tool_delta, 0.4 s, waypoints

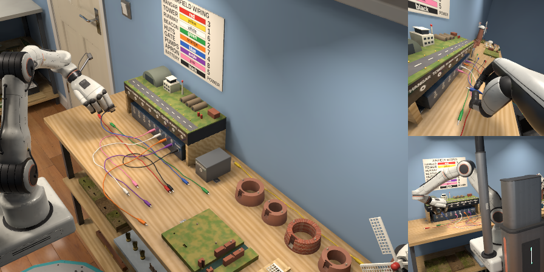R -398 1073 1664, 41 91 7, 58 -20 -79, 0, tips 25 52 155, 26 77 157, 10 64 89, -14 61 80, -31 59 72. Base. Camera 1181, 0 59 81, 100 0 0

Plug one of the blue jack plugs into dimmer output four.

R494573563499499501501t501509496i502492495m500500500r500500500l501499500
